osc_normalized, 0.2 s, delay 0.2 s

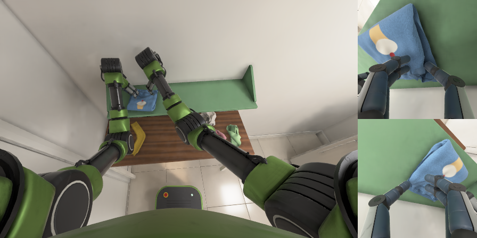R 657 139 1249, -2 24 -97, -64 74 19, 29, tips 0 -24 145, 12 23 147, -12 22 146. L 654 280 1216, 3 -34 -94, 51 81 -28, 28, tips 0 23 146, 12 -22 147, -12 -23 146. Base. Camera 105 2 1830, 52 0 -85, 0 -100 0

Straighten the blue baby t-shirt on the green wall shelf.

[-0.002, 0.000, -0.003, 0.000, 0.000, 0.000, 0.54, 0.000, 0.000, 0.000, 0.000, 0.000, 0.000, 0.000, 0.000, 0.000, 0.004, -0.002, -0.002, 0.000, 0.000, 0.000, 0.54, 0.000, 0.000, 0.000, 0.000, 0.000, 0.000, 0.000, 0.000, 0.000, 0.000, 0.000, 0.000]
